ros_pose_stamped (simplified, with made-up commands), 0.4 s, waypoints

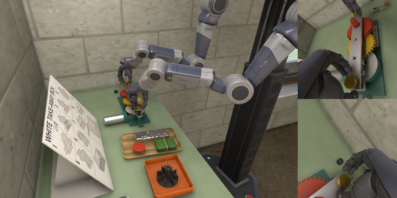R 466 -400 102, 0 0 -100, 35 -94 0, 40, tips 15 19 124, 24 74 126, 7 74 125, -10 40 64, -21 39 59. L 499 -152 103, 0 0 -100, -35 94 0, 40, tips 16 -19 124, 24 -74 125, 6 -74 125, -10 -40 65, -21 -39 59. Base. Camera 821 571 601, -39 -76 -51, -89 45 1
right_pose: {position: {x: 0.4661, y: -0.4004, z: 0.1015}, orientation: {x: -0.984, y: -0.179, z: -0.001, w: 0.000}}
right_gripper: {position: 0.0401}
right_thumb: {thumb_x: 0.0150, thumb_y: 0.0192, thumb_z: 0.1245}
right_index: {index_x: 0.0236, index_y: 0.0741, index_z: 0.1257}
right_middle: {middle_x: 0.0066, middle_y: 0.0743, middle_z: 0.1252}
right_ring: {ring_x: -0.0098, ring_y: 0.0403, ring_z: 0.0645}
right_little: {little_x: -0.0214, little_y: 0.0387, little_z: 0.0588}
left_pose: {position: {x: 0.4987, y: -0.1523, z: 0.1028}, orientation: {x: 0.179, y: -0.984, z: -0.001, w: 0.002}}
left_gripper: {position: 0.0396}
left_thumb: {thumb_x: 0.0156, thumb_y: -0.0194, thumb_z: 0.1240}
left_index: {index_x: 0.0238, index_y: -0.0743, index_z: 0.1250}
left_middle: {middle_x: 0.0063, middle_y: -0.0737, middle_z: 0.1247}
left_ring: {ring_x: -0.0098, ring_y: -0.0395, ring_z: 0.0650}
left_little: {little_x: -0.0214, little_y: -0.0393, little_z: 0.0589}
base: {forward: 0.0000, left: 0.0000, turn_left: 0.000}

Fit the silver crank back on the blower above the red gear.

right_pose: {position: {x: 0.4594, y: -0.4097, z: 0.1206}, orientation: {x: -0.989, y: -0.149, z: 0.000, w: 0.001}}
right_gripper: {position: 0.0375}
right_thumb: {thumb_x: 0.0150, thumb_y: 0.0202, thumb_z: 0.1244}
right_index: {index_x: 0.0236, index_y: 0.0731, index_z: 0.1257}
right_middle: {middle_x: 0.0066, middle_y: 0.0733, middle_z: 0.1252}
right_ring: {ring_x: -0.0098, ring_y: 0.0403, ring_z: 0.0653}
right_little: {little_x: -0.0212, little_y: 0.0388, little_z: 0.0588}
left_pose: {position: {x: 0.4949, y: -0.1395, z: 0.1262}, orientation: {x: 0.209, y: -0.978, z: -0.001, w: 0.002}}
left_gripper: {position: 0.0393}
left_thumb: {thumb_x: 0.0154, thumb_y: -0.0193, thumb_z: 0.1240}
left_index: {index_x: 0.0238, index_y: -0.0744, index_z: 0.1249}
left_middle: {middle_x: 0.0062, middle_y: -0.0738, middle_z: 0.1246}
left_ring: {ring_x: -0.0098, ring_y: -0.0404, ring_z: 0.0658}
left_little: {little_x: -0.0213, little_y: -0.0393, little_z: 0.0600}
base: {forward: -0.0001, left: -0.0001, turn_left: 0.000}
